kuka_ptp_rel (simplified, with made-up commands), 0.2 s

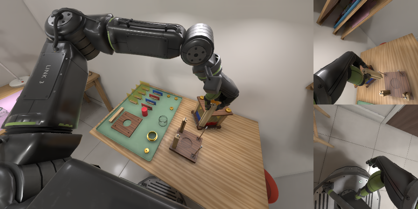R joints -35 13 -4 41 -92 9 -134, -63 -312 445, 37 52 -77, -38 -67 -64, 96, tips 15 -12 123, 21 106 124, 4 106 125, -13 107 122, -28 104 102. L joints 115 21 -94 107 104 -51 12, 381 -85 1147, 6 -1 -100, -24 97 -2, 6, tips 14 -31 124, 16 -59 125, 6 -45 63, -10 -42 56, -22 -42 51. Torso joints 457. Base. Head 19 48. Camera 94 24 1424, 63 22 -74, 32 -95 0

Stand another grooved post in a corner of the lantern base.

R: PTP_REL {A1 0.03, A2 0.00, A3 -0.03, A4 -0.04, A5 -0.15, A6 -0.01, A7 0.16}
L: PTP_REL {A1 -1.17, A2 0.05, A3 2.51, A4 2.98, A5 2.90, A6 -0.01, A7 -6.13}
L: GRIP(0.0)
